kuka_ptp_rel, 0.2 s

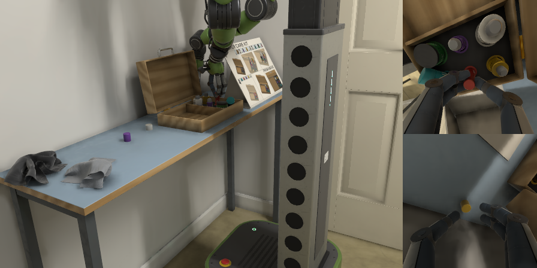R joints 5 8 66 -23 -52 -115, 525 -258 57, 0 24 -97, -56 81 20, 35, tips 0 -27 145, 12 26 146, -12 26 147. L joints -59 5 71 -26 -47 -133, 335 -147 73, -6 2 -100, 90 -43 -6, 6, tips 0 14 143, 12 -8 145, -12 -9 145. Torso joints 845. Base. Camera -478 1200 443, 53 -78 -33, -84 -54 -4

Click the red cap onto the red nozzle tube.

R: PTP_REL {A1 0.00, A2 -0.02, A3 0.06, A4 0.01, A5 -0.04, A6 -0.01}
R: GRIP(35.0)
L: PTP_REL {A1 -0.06, A2 -0.23, A3 1.46, A4 0.49, A5 -1.13, A6 -0.69}
L: GRIP(0.4)
